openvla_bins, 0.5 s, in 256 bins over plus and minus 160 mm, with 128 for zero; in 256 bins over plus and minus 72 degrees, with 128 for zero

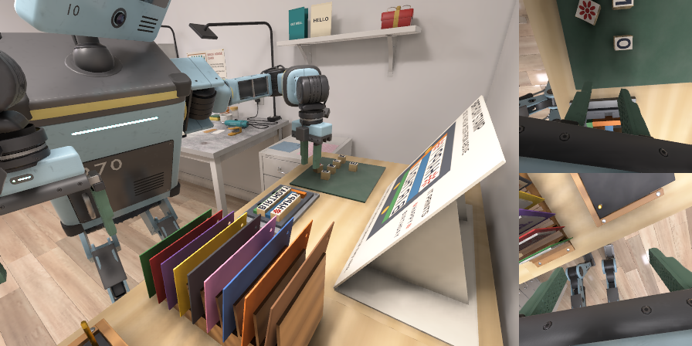R -264 96 329, 6 91 42, -74 32 -59, 110. L 152 -32 746, 6 91 41, 60 29 -75, 35. Base. Camera 366, -7 -91 -41

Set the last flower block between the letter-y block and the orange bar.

128 128 128 128 128 128 255 160 110 185 130 146 136 81 128 128 128
